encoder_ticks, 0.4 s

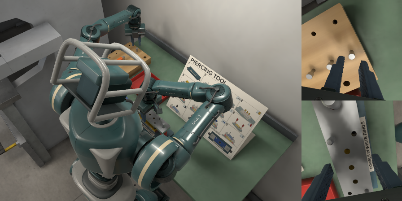R joints 101 5 -106 113 -86 72 23, 294 44 97, 0 0 -100, -99 11 0, 66. L joints 96 38 -113 40 -72 80 -136, 605 422 113, 1 0 -100, 69 -72 1, 26. Torso joints 419. Base. Camera -225 -448 1160, 44 41 -80, 66 -75 -2
3196,2101,841,3338,1074,2865,2308,66,3137,2477,760,2507,1230,2964,500,26,419,0,0,2048

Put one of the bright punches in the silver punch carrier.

3252,2172,883,3390,1134,2897,2243,66,3095,2470,764,2492,1230,2928,494,26,419,0,0,2048
